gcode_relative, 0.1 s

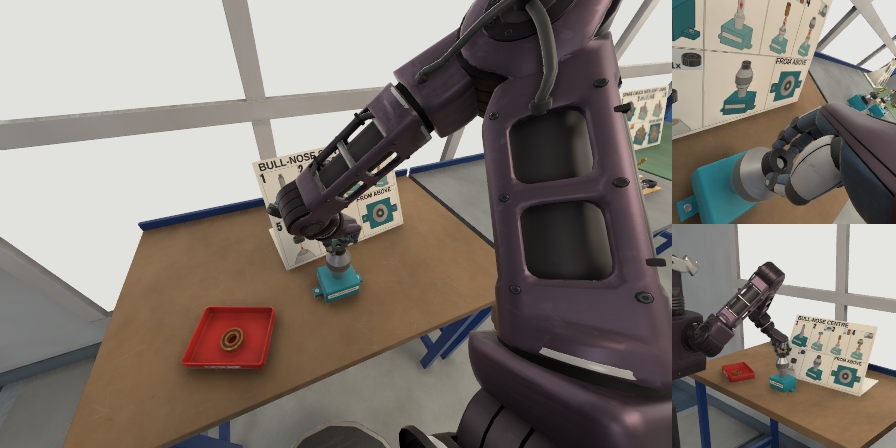R 439 -151 157, 1 0 -100, 55 -83 0, 22, tips 12 24 103, 21 58 105, 3 59 105, -9 36 47, -19 36 43. Base. Camera 130 -32 525, 69 -26 -67, -36 -93 0

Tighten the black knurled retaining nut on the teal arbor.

G91 G1 X0.3 Y-0.1 Z0.6 A0.0 B0.0 C0.0 S25.7
M100 (thumb) -0.1 -2.9 0.1
M100 (index) -0.6 2.3 0.1
M100 (middle) -0.2 2.9 0.2
